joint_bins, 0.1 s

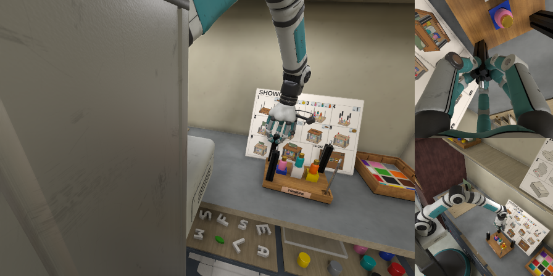R joints 29 47 86 4 48 -127, 599 -277 142, 1 6 -100, -9 99 6, 21, tips 0 -20 147, 16 -6 146, 11 15 147, -10 13 146, -19 -7 146. Torso joints 824. Base. Camera -141 -163 486, 87 20 -46, 25 -97 6

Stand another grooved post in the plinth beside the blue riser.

128 128 128 128 128 128 36 128 126 129 130 128 128 129 129 128 127 130 128 125 128 129 128 128 128 128
